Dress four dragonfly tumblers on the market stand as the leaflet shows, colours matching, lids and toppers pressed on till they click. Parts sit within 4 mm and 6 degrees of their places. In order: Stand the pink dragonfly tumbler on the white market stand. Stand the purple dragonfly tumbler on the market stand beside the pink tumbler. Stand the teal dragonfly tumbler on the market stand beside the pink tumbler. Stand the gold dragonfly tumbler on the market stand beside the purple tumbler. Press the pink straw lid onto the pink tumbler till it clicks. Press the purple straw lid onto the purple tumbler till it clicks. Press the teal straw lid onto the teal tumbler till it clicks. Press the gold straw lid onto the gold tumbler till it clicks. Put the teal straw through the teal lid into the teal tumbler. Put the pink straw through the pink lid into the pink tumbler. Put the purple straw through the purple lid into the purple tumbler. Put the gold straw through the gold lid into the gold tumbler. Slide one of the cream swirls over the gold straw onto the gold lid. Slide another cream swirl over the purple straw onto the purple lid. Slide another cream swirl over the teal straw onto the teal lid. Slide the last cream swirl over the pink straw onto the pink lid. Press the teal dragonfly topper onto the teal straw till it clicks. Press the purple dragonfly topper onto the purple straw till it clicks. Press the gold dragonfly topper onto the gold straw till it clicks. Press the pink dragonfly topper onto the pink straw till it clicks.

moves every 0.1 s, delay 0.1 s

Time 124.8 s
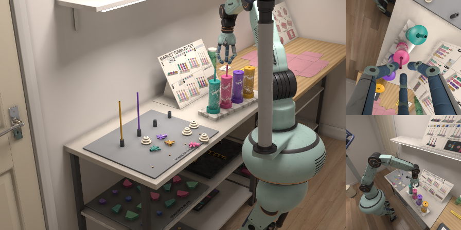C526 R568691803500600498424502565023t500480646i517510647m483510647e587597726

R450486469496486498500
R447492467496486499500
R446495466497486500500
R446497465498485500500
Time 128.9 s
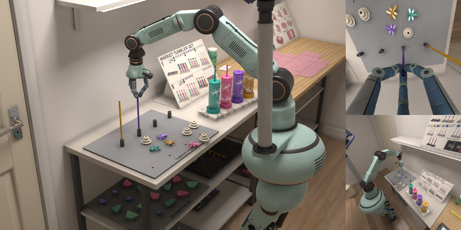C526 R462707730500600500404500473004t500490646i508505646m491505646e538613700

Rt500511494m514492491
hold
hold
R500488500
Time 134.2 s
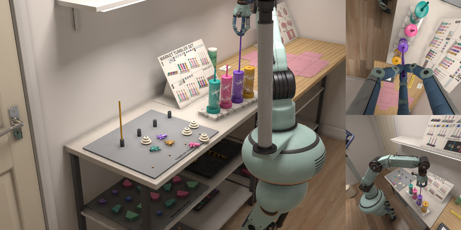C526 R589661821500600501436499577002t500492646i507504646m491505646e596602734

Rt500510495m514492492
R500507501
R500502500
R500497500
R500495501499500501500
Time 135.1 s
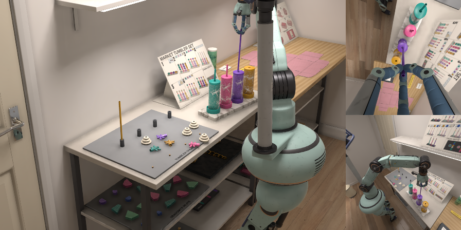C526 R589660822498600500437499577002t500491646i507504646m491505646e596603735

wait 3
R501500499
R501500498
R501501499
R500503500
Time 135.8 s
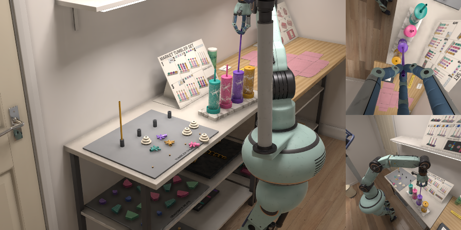C526 R589660821498600500437499577002t500491646i507504646m491505646e596602734

R500505500
R500506500
R500506500
R500506500
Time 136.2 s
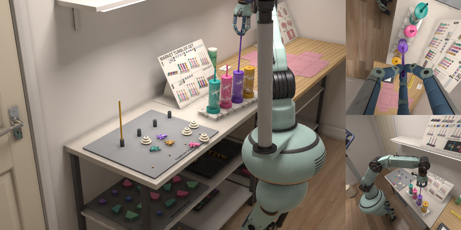C526 R589661821498600500437499577002t500491646i507504646m491505646e596602734

R500504500
hold
hold
R500512500
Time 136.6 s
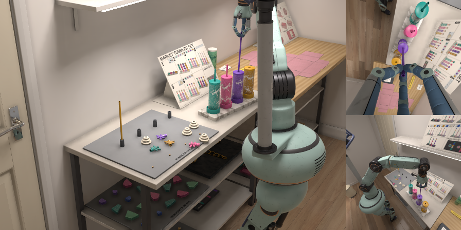C526 R589663821498600500436499577002t500491646i507504646m491505646e596602734

R500527500
R499540501
R499546501
R499550501499500500500
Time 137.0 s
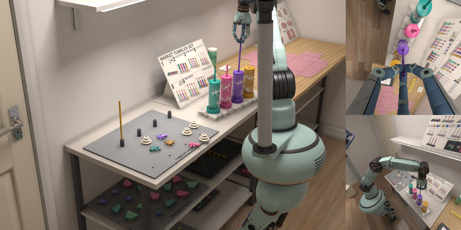C526 R589673821498600500436499577002t500491646i507504646m491505646e596603735

R499549501
R499543501500500499500
R500535500
R500524499
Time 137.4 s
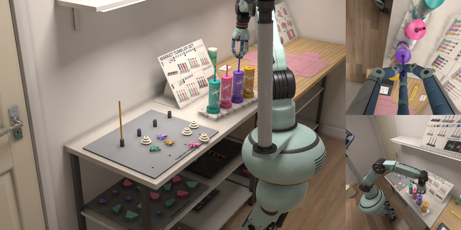C526 R589692822498600499436500577002t500491646i507504646m491505646e595607739

R500515499
R500507500
hold
hold
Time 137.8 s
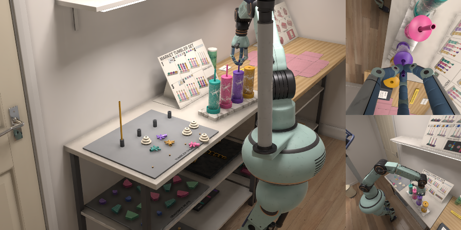C526 R589701821499600499436500577002t500491646i507504646m491505646e595608741

Rt500505497i493496496m507496496
Rt500501500i499500500m501500500
Rt500498500i502501500m498501500
Rt500496500i503502500m497502500
Rt500493500i507504500m494503500
Rt500493500i507504500m494503500
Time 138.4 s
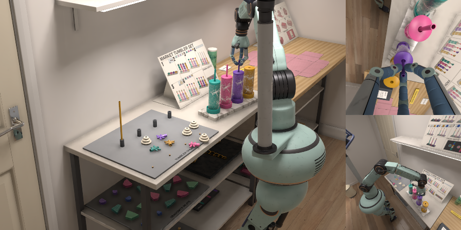C526 R589702821499600499436500577009t500488646i510506646m489506646e595608741

Rt500496500i505503500m497502500
Ri502501500
hold
hold
R500486500
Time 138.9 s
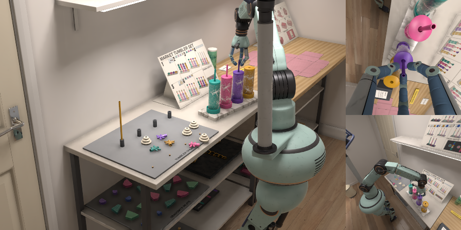C526 R589702822499600499436500577020t500482646i516509646m485509646e595608741

R497472498t500498500i502501500m498501500
R484467489498496499500
R468470478496492498500
R455478470496489497500
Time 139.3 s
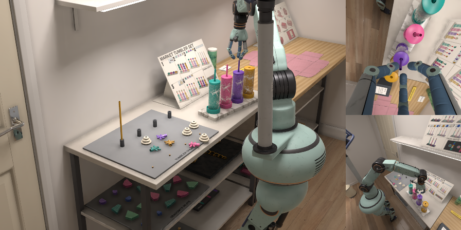C526 R586692820499600498435501576022t500481646i517510646m483509646e594605737

R447487464495486497500
R445493462495485498500
R445496461495485498500
R446497460496486498500
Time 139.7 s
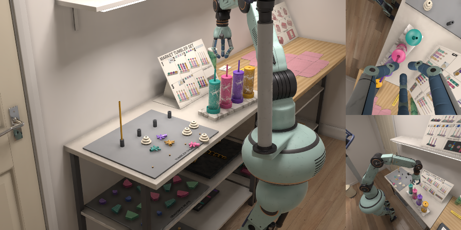C526 R565685805505600493422508562024t500480646i517510646m483510646e585600729

R446499460496486499500
R446500460496485500500
R447500461497485500500
R446501459497485500500
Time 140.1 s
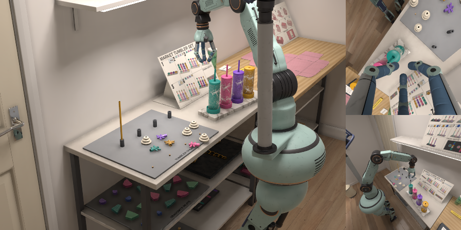C526 R539685785510599489409513540024t500480646i517510646m483510646e575598721

R447501458498486501500
R448501459498486501500
R448501459498486501500
R447502458499485502500
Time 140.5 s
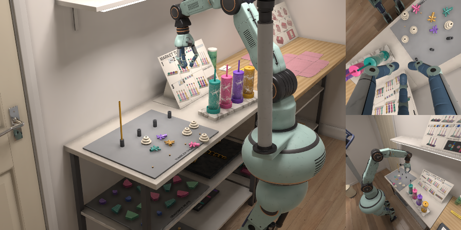C526 R516685767512599488403514519024t500480646i517510646m483510646e566598714

R448502458499485503500
R450502457500486503500
R450502457500487503500
R449502457500487503500
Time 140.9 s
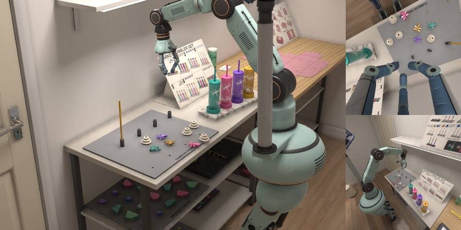C526 R496686751512599490401512500024t500480646i517510646m483510646e556600708

R449503457501487503500
R449502456501487504500
R449502456501487505500
R450504456502487505500
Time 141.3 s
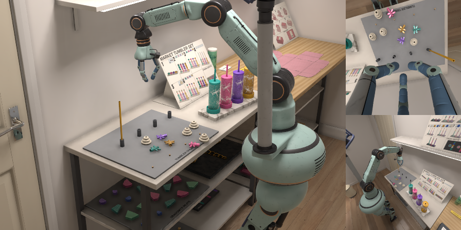C526 R471687730509599494403507478024t500480646i517510646m483510646e545606701

R451506456502488505500
R453510457502489505500
R457515462502491505500
R471520474502494504500
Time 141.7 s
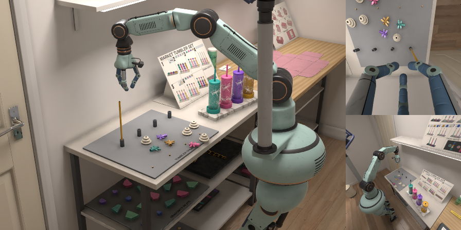C526 R452689713504600498407503463024t500480646i517510646m483510646e534615693

R486520488501497503500
R495513496
hold
hold
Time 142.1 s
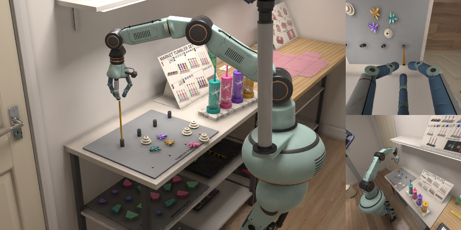C526 R444697706500600500410500457024t500480646i518510646m483510646e528621689

hold
R500511500
R499521500
R499523500
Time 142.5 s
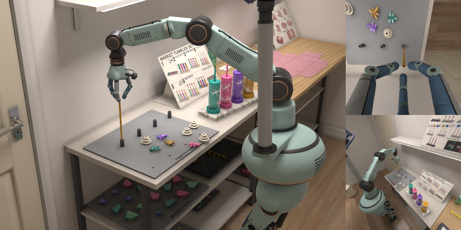C526 R444700706500600500409500457024t500480646i518510646m483510646e528621689

R499519500
R500512500
hold
hold
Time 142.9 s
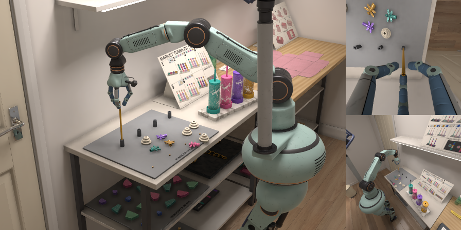C526 R444707706500600500409500457024t500480646i518510646m483510646e527624689

Rt500504500i496498500m504498500
hold
Rt500504500i496498500
Rt500504500i496497500m504498500
Rt500504500i496497500m504498500
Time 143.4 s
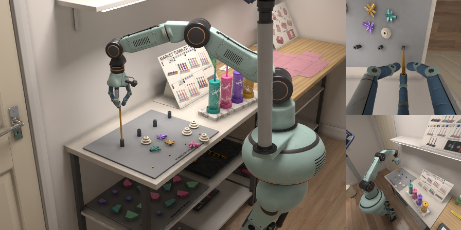C526 R444707706500600500409500457016t500484646i514508647m486508646e527623689

Rt500504500i496497500m504498500
Rt500504500i495498500m504498500
Rt500504500i495498500m504498500
Rt500501500i499500500m500499500
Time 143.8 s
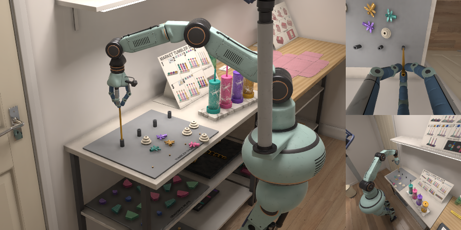C526 R444707706500600500409500457007t500489646i510506647m490506646e527623689

Rt500504498i494496496m506496496
Rt500508495i488493492m512493492
Rt500511494i485491490m515492490
hold
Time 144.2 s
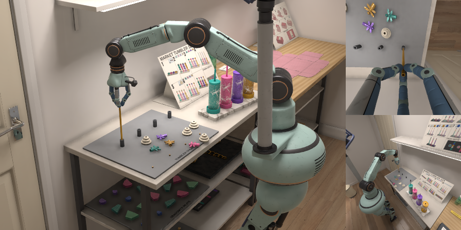C526 R444707706500600500409500457003t500490646i508505646m491505646e527623689

hold
R500489500i487492491
R501477500
R503469499
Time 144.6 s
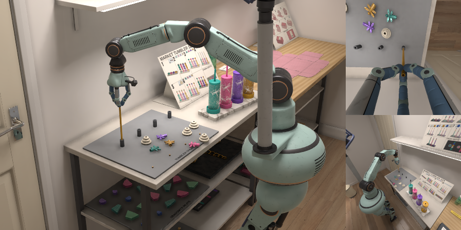C526 R444705706500600500409500458003t500491646i508504646m491505646e527623689

R507468498
R518472496
R528480495
R527486495
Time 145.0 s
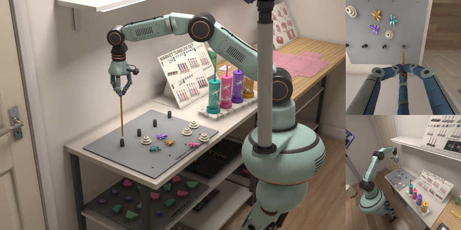C526 R447692705500600500409500457003t500491646i508504646m491505646e532615688

R519492496
R509497498
hold
hold
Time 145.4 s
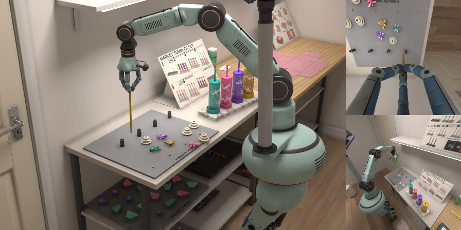C526 R456688703499600500409500457003t500491646i508504646m491505646e540607687

hold
B500496500
B500488500
B499480500
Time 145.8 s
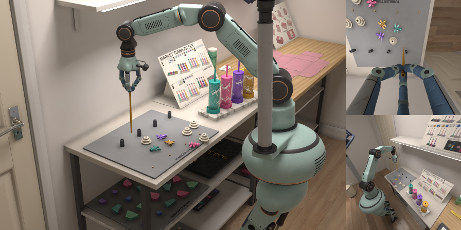C526 R456688703500600500409500457003t500491646i508504646m491505646e540607688

B499474501
B499470501
B499469501
B499470500
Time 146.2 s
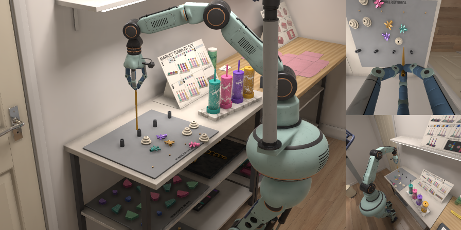C526 R463688711500600500410500457003t500491646i508504646m491505646e546607696

B500473500
B500478500
Rt500510494i488491492m514494492 B500485501
hold
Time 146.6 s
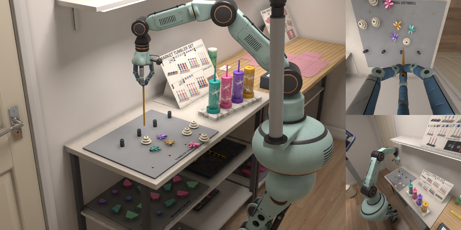C526 R470688721500600500410500457003t500491646i508504646m491505646e553607705

hold
hold
hold
hold
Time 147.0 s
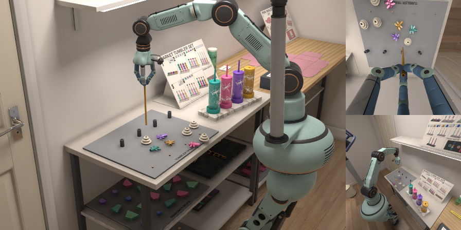C526 R470688721500600500410500457003t500491645i508504646m492505646e554607706

hold
hold
hold
R508497510500502500500
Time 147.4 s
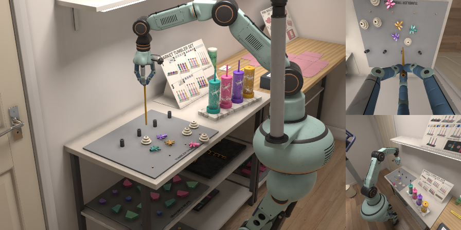C526 R470688722500600500410500457003t500491645i508504646m492505646e554607706

R518493522500505499500
R529488534500509499500
R536486542500511499500
R540484546500512499500
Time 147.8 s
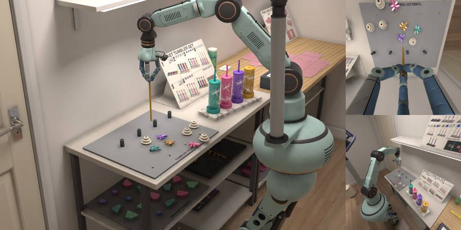C526 R477685730501600500407501464003t500491645i508504646m492505646e559603709

R541484547500513499500
R541484546501514499500
R541484547501514499500
R541485546501514499500
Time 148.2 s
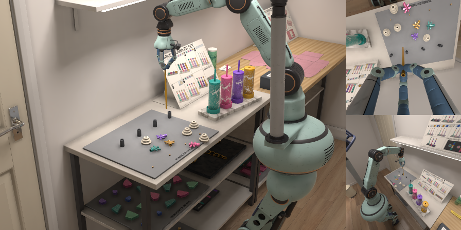C526 R495679750501600500402501483003t500491645i508504646m492505646e571595715

R541485547501514499500
R540485547501515499500
R540485547501515499500m513493492
R540485547500515499500
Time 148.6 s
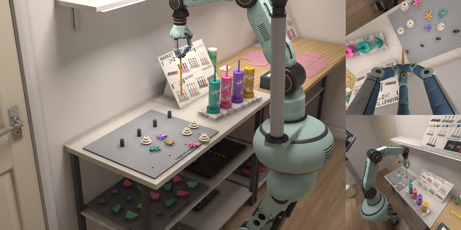C526 R511673768502600500400502501003t500491645i508504646m492505646e581592720

R540484547500516499500
R541485547500516498500
R542486546500516498500
R543487545500516499500
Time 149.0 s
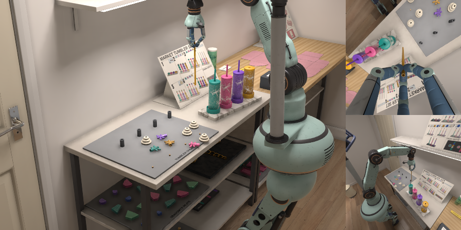C526 R531665791503600499404503527003t500491645i508504646m492505646e586592727

R544486545500516499500
R545487544500515499500
R546488543500515499500
R548489541501515500500
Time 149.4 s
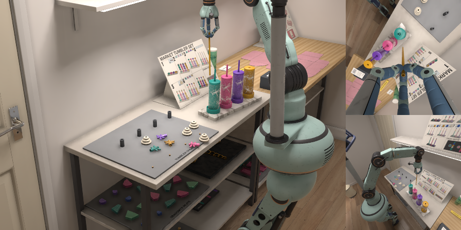C526 R547660808503600498412504547003t500491645i508504646m492505646e591595736

R549490540501515500500
R550492538502515500500
R551495536502514500500
R552498531502513501500
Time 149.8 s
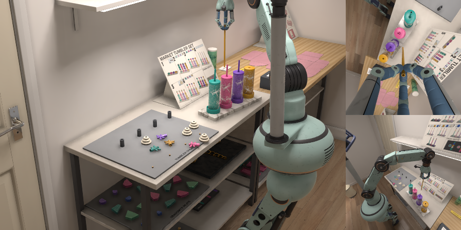C526 R571655828502600498427503568003t500491645i508504646m492505646e597600747

R550502526502511501500
R538506516502507500500
R525508506501503500500
R512505501501501500500
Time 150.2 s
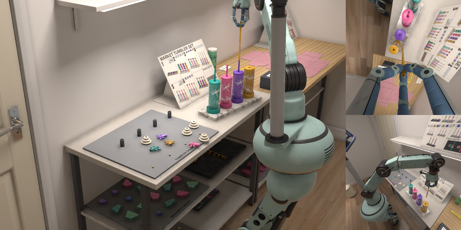C526 R592656839500600500438500579003t500491645i508504646m492505646e605603754

R504502500
R501501500
hold
hold
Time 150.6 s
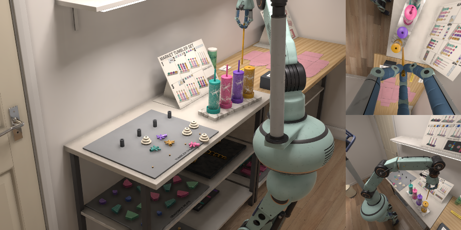C526 R595657839500600501439500579003t500491645i508504646m492505646e607603753

hold
R512501498
R523503496500500501500
R524503496
R519503497500500501500
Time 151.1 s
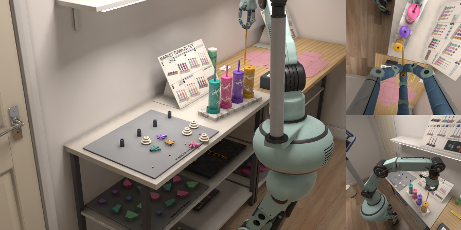C526 R598657839500600501439500579003t500491645i508504646m492505646e609601752

R512503499
R507503499
R503503499
R501502500
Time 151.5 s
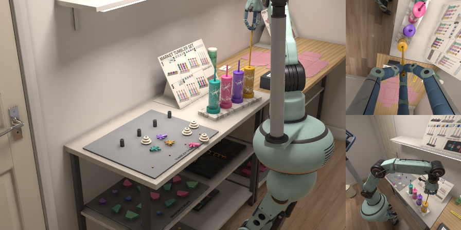C526 R606659838499600501439499579003t500491645i508504646m492505646e612600750

R500502500
R500503500
R500504500
R500505500
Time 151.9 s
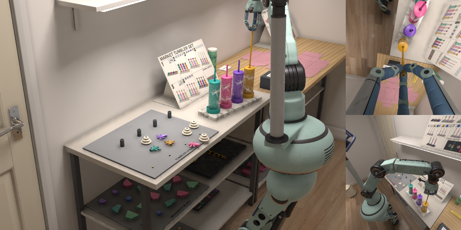C526 R606660838499600501439499579003t500491645i508504646m492505646e612599750

R500508500
R500510500
hold
R500502500
